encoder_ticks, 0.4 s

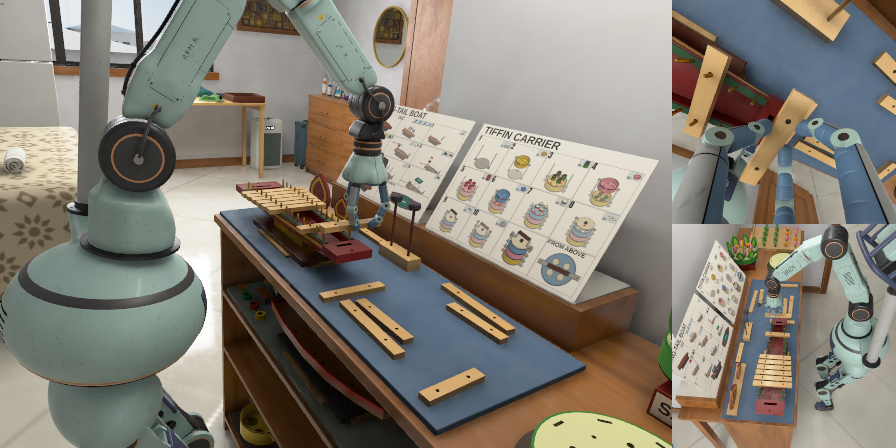R joints 7 17 115 1 41 82, 417 -57 156, 0 -1 -100, 1 -100 1, 29, tips 0 -23 147, 19 12 147, -18 12 146. Torso joints 289. Base. Camera -144 -860 501, 49 80 -34, 86 -50 7
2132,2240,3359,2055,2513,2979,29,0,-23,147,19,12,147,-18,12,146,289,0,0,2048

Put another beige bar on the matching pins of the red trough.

1988,2216,3361,2036,2537,3135,14,0,-14,143,15,6,145,-17,6,145,289,0,0,2048
